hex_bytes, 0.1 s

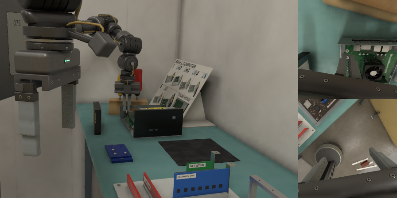R -136 152 435, 0 100 0, -15 0 -99, 110. L -86 348 1361, 0 100 0, 100 0 9, 7. Base. Camera 411, 1 21 98, 100 -4 0

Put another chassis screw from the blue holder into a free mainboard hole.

800800800800800800000801801842800800800FF3800800800
